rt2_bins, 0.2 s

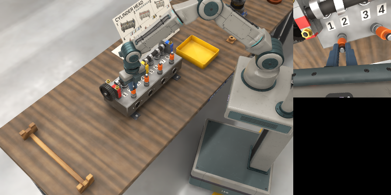R 606 250 190, 0 -1 -100, -55 -83 1, 13. Base. Camera 246 1096 1312, 20 -57 -80, -94 -33 0

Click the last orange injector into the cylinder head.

0 128 128 128 128 128 128 202 128 128 128
